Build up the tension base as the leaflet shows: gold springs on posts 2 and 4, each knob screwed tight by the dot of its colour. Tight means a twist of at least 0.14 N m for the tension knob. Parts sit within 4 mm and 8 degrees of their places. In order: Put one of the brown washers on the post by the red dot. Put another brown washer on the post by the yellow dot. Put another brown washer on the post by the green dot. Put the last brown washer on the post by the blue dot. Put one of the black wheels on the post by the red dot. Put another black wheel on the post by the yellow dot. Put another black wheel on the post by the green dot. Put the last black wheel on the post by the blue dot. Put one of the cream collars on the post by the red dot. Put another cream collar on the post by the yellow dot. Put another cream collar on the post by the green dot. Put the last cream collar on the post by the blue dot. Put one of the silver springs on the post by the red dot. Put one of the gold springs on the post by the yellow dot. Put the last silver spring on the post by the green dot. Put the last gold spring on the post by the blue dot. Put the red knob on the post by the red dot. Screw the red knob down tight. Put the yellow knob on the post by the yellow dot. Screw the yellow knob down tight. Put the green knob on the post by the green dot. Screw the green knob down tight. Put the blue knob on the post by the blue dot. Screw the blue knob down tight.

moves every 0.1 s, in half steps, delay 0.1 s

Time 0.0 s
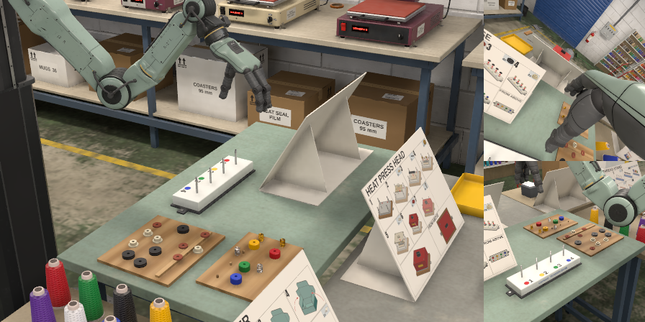C526 R498667688500600500582500443115t519487648i527625649m505626650r484626645e410669717

hold
Rm500498500
Ri497500500m500477498r500488501
Ri495500500m501448482r500451492
Ri493500499m502436455r502430465
Rm502455450r503442438
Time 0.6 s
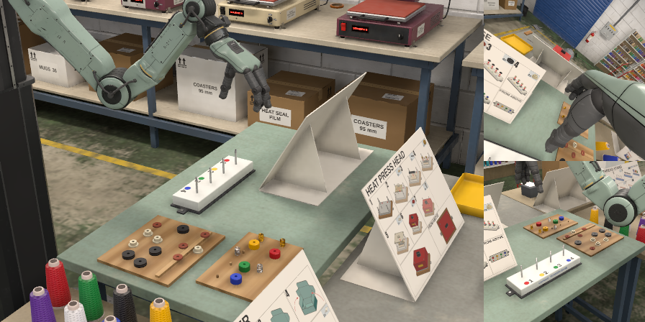C526 R498667688500600500582500443105t519487648i524625649m505597646r484606646e410669717

Rm502481466r503474446
Rm501496487
Rm500499493r500500492
Rm500500494
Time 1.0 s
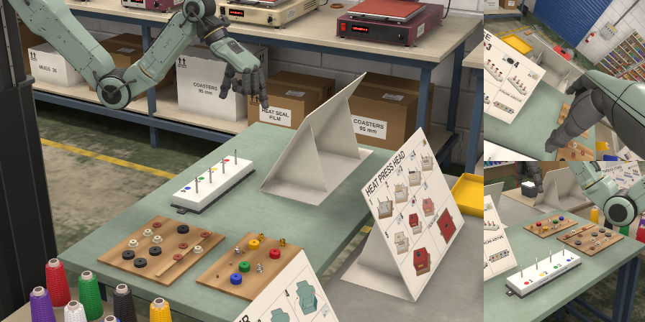C526 R498667688500600500582500443080t520487647i520621650m508553596r486548582e410669717

B505500500
B516500500
B530500500
B540500500
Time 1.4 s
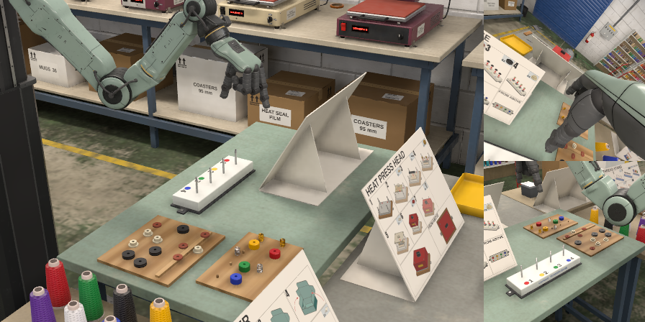C526 R499667687500600500582500443081t520487647i520621650m508553590r486548580e413669716

B544500500
B540500500
B531500500
B517500500
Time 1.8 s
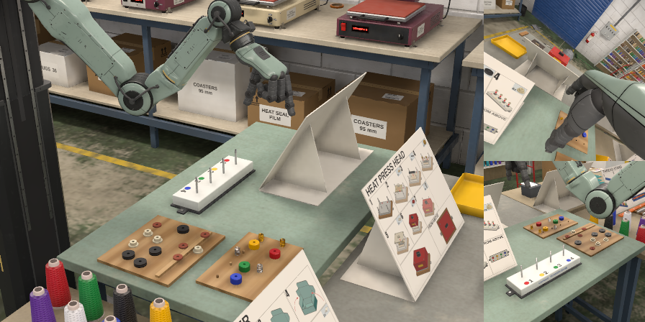C526 R516668676499600500582501443081t520487647i520621650m508553590r486548580e428669705

hold
hold
hold
hold
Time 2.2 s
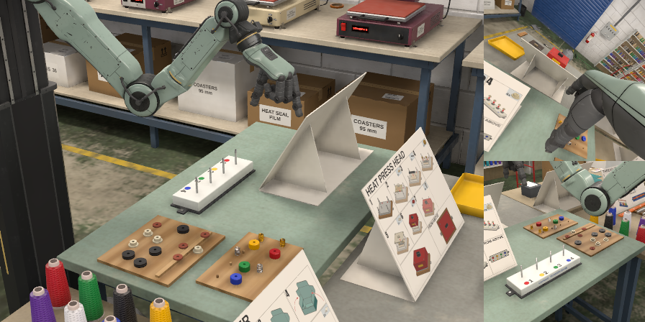C526 R518667674500600500582500443081t520487647i520621650m508553590r486548580e431669703

hold
hold
hold
hold
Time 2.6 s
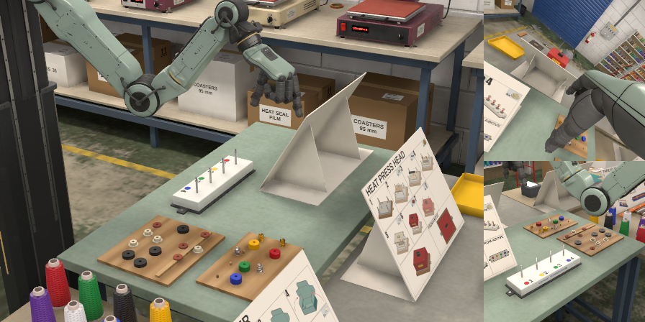C526 R519668674500600500582500443080t520487647i520621650m508553590r486548580e431669703

R500494500
R501482498e500482500
R501466498e500464500
R500452500e502456501
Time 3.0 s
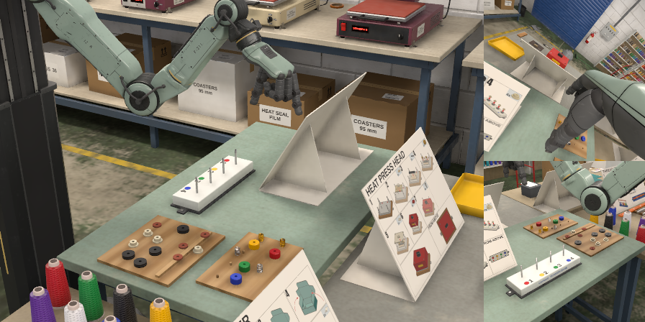C526 R519665674500600500582500443080t520487647i520621650m508553590r486548580e431667703

R497450501e504456500
R497454501e503458499
R500466500e497462501
R502480501e492472503
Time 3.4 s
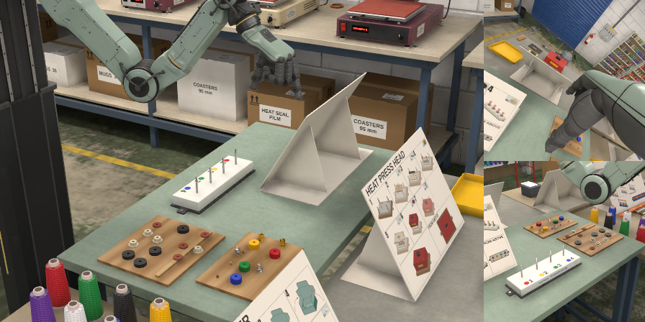C526 R518655674500600500582500443081t520487647i520621650m508553590r486548580e432658703

R500494500
hold
hold
hold
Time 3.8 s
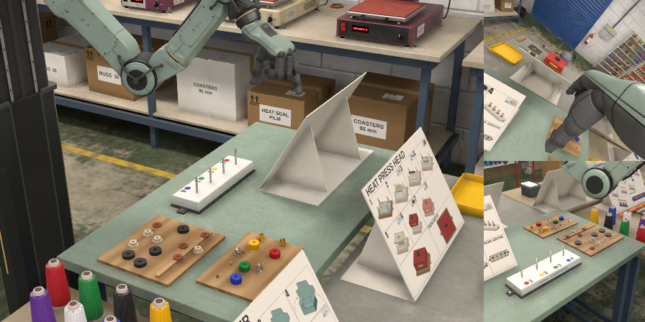C526 R518653674500600500582500443081t520487647i520621650m508553590r486548580e431654703

hold
R484510496500496500500t500503501i500497500
R465520493500492500500t500507501i500494500
R446532490500490500500t500510501i500492500
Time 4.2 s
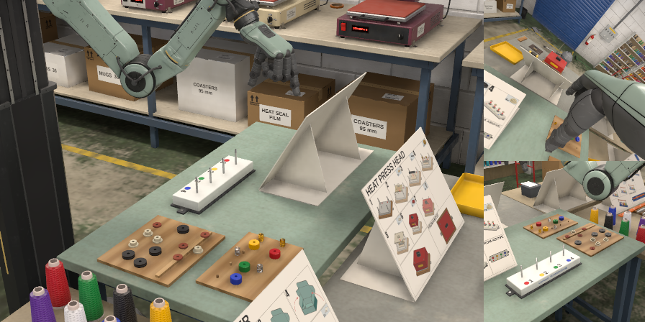C526 R516654673500600500583500445077t520489648i520617651m508553590r486548580e430655703

R434540488500486500500t500510500i500493499
R422552485500484500500t500510500i500493499
R414560483502482501500t500510500i500492500
R412564484502480501500t500510500i500491496
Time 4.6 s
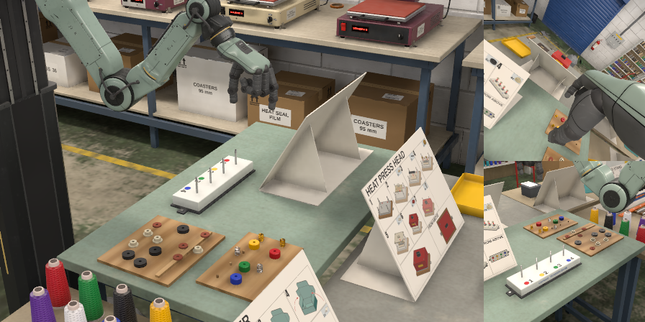C526 R501664671500600500589500454058t520502649i520607650m508553590r486548580e416664702

R412564484500480500500t500510496i500490490
R413566482499482502500t500510489i501490485
R414568483501482503500t501510484i502491485
R416570484502482501500t502508484i502491490
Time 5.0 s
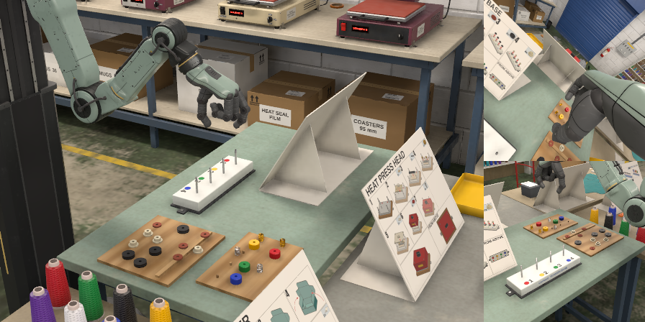C526 R481678667500600499595500468037t520516641i521592637m508553590r486548580e395674704

R418572485502482501500t502508490i502491496
R420574485499484502500i501497499
R422576485499484502500t500503499i500497500
R424580486500484500500t500502500i500498500
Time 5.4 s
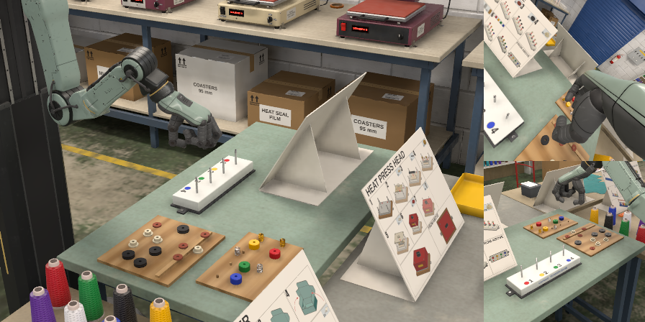C526 R463695663500600500598500481024t522525629i523584630m508553590r486548580e377678711

R429582486500484500500
R432586487499486502500t500504500
R437588487499488502500t500501500i500499500r500500499
R446590490499488502500t500503499i500497499m500500496r500500497
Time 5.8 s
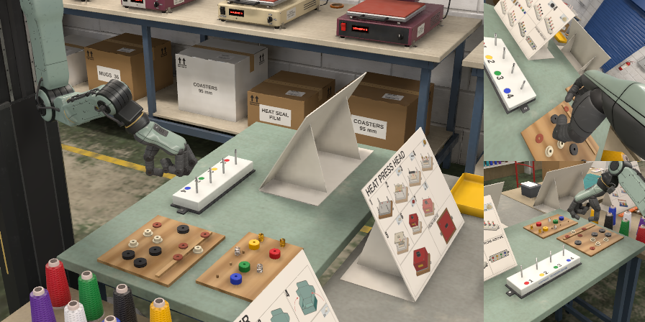C526 R447713661501600500600500493020t522528629i523582630m508553590r486548580e365679721

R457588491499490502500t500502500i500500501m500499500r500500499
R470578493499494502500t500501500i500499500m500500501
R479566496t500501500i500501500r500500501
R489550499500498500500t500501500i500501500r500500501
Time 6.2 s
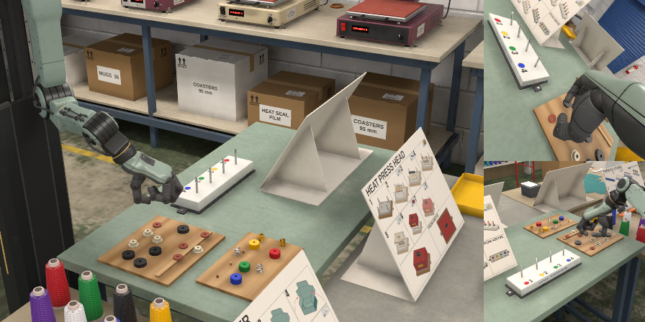C526 R439732659500600500600500499017t522530629i523581630m508552589r487548579e362679726

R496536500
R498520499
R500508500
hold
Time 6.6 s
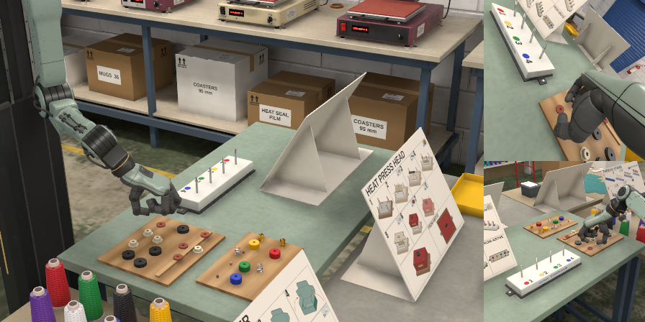C526 R438739659500600501600500500016t522531629i523581631m508552590r487548580e362679726

hold
hold
R508512502
R516526504
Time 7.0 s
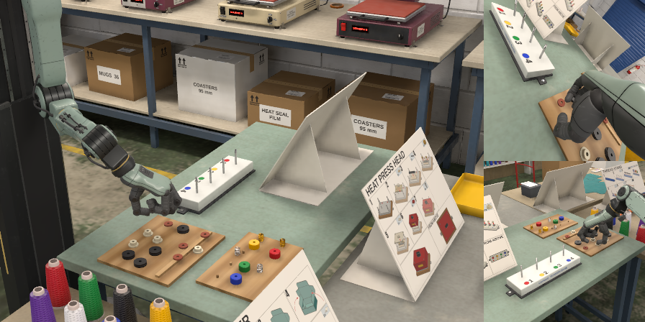C526 R438739659500600500600500500016t522531629i523582631m508552590r487548580e362679726

R514532503
R506530501
R502522501
R500512500
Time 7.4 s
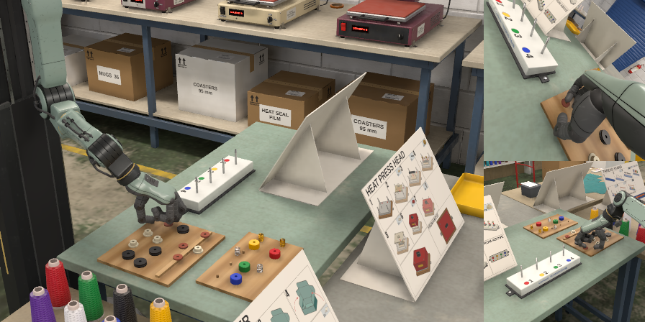C526 R441745659500600500600500500016t522531629i523581630m508552590r487548580e363679725

hold
R497508501
hold
Ri499502503
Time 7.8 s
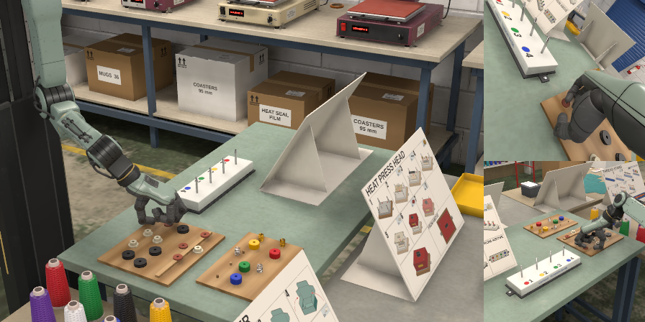C526 R441746659501600500600499500016t522531629i523581629m508552590r487548580e363679725

Rt500502500i499501502
Rt500505500i500497502
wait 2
Rt500502500i500497502
Ri500497502
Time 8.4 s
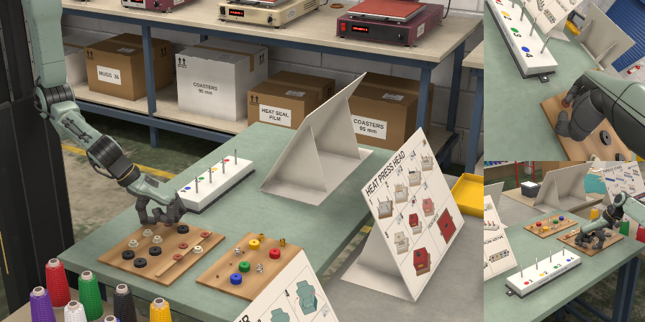C526 R441746659501600500600499500010t522536629i524577629m508552590r487548580e363679725

Rt500501500i500497502
Rt500502500i500497501
Rt500503500i500497501
Ri500497502
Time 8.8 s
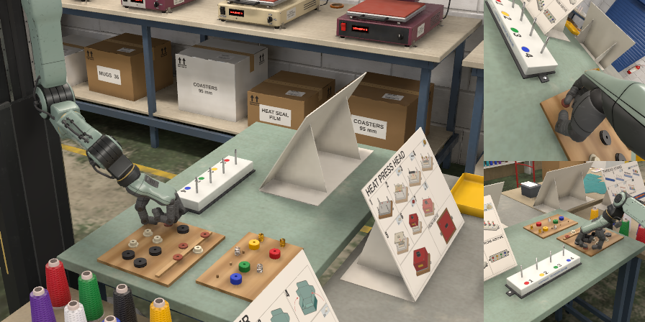C526 R441745659501600500600499500006t522538629i524574629m508552590r487548580e363679725

Rt500503500i500497502
Rt500503500i500497502
Rt500503500i500497501
Rt499504500i500497501
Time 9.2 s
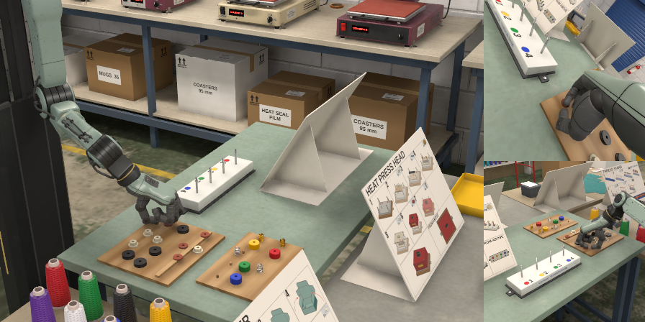C526 R441745659501600500600499500000t523542629i524570629m508552590r487548580e363679725

Ri500497502
Rt500504500i500497502
Rt500504500i500497502
Rt500504500i500497502
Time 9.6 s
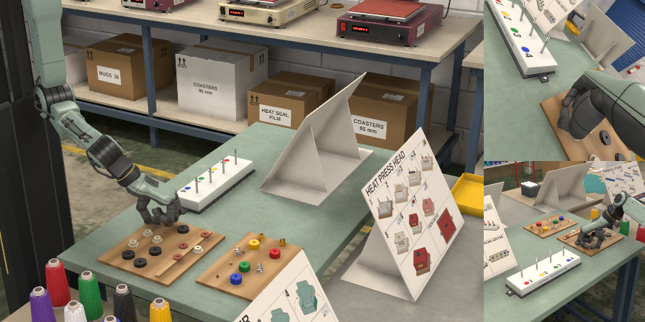C526 R441745659501600500600499500000t522546629i525566629m508552590r487548580e363679725

Rt500500499i500501501
R496508503t501502498i500499500m500500498r500500498
R496506503m500500496r500500497
R498498504t500503499i500498500r500500496
R499486502t500502500i500499501m500500496r500500496
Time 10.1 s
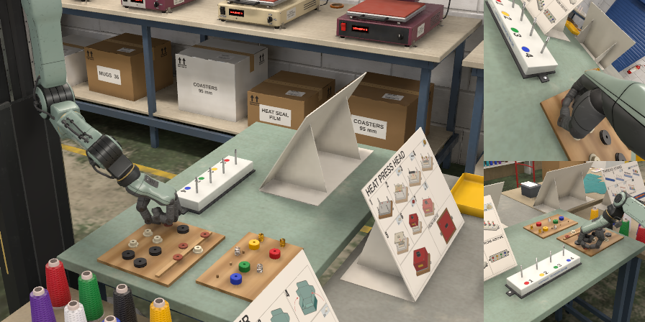C526 R441745659501600500600499500000t522548628i525564629m508553588r487548578e363679725

R502468505m500500496
R507452513r500501498
R519442528
R531440545
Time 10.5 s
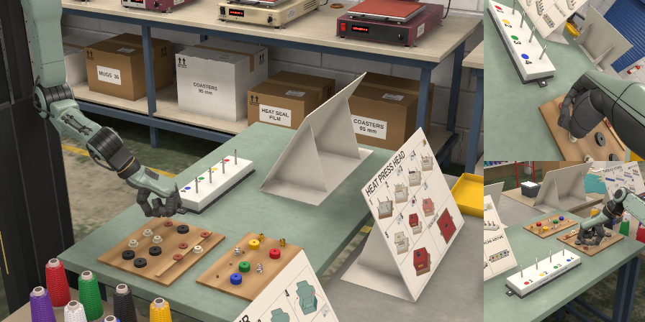C526 R441739660500600500600500500000t522548629i525564630m508553583r487549574e362679726

R540448561
R547456574
R549466579
R551472580
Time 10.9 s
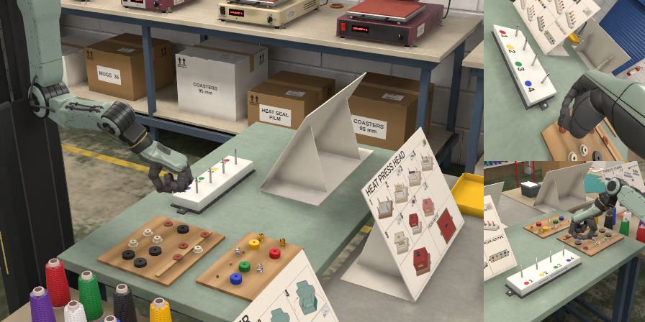C526 R450727673499600500600501500000t522548629i525564630m508553582r487549573e358679728

R554478582
R554484582
R554486582
R556490583
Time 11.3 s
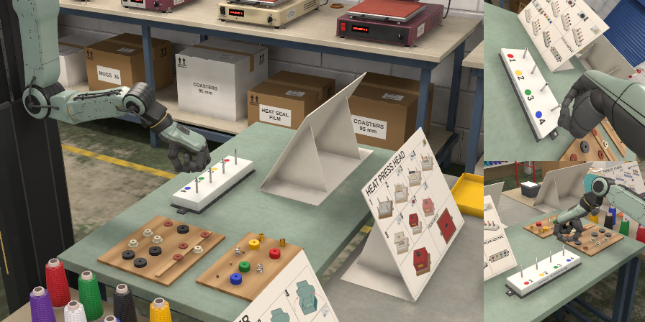C526 R461722691499600499600501500000t522548629i525564630m508553582r487549573e356679725

R556494583
R556496583
R555498585
R553502584
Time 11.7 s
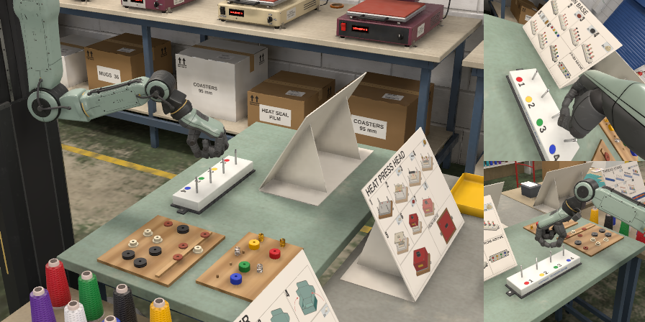C526 R474720710499600499600501500000t522548629i525564630m508553582r487549573e361679721

R552506579
R549508575
R541510564
R534512551
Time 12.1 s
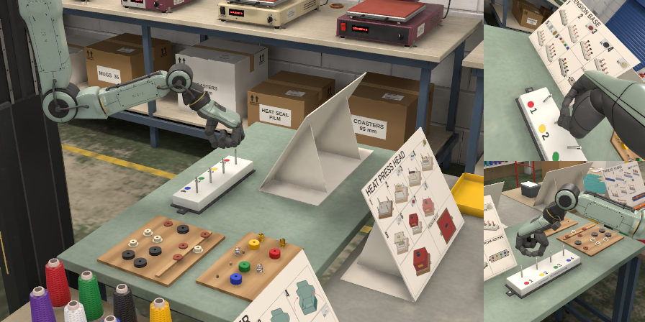C526 R485721728499600499600501500000t522548629i525564630m508553582r487549573e371679720

R523516534
R514516521
R506512510
R502506501
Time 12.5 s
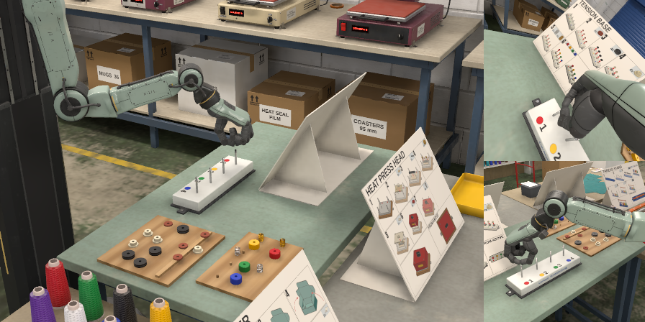C526 R491725736500600500600500500000t522548629i525564630m508553582r487549573e376679721

hold
hold
R500500500
hold
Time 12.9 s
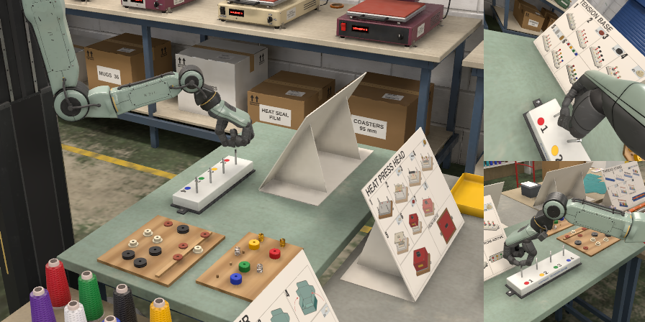C526 R491725736500600500600500500000t522548629i525564630m508553582r487549573e376679721

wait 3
R499498502
hold
R499506502
R500514500
R500510500
